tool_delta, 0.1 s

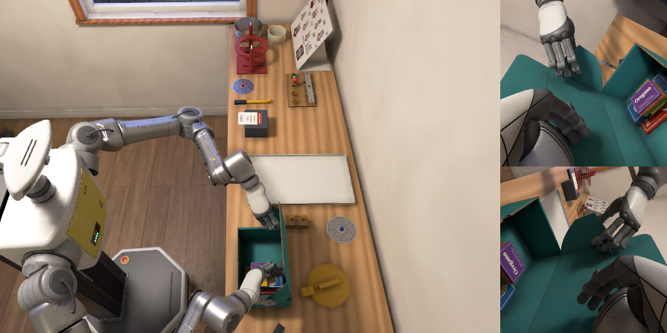R 71 1107 285, 69 73 2, 11 -13 99, 66, tips 11 6 134, 25 87 135, 6 88 135, -11 88 131. L 72 1103 521, 50 87 1, -19 10 98, 68, tips 11 -4 133, 25 -88 135, 6 -88 135, -11 -90 131. Base. Camera 2194, 0 83 55, 100 0 0

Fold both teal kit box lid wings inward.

R507501500499495500498t500498499i500495500m500495500r500495500 L504499500500499501494t501498500i500505500m500505500r500505500 B500500500
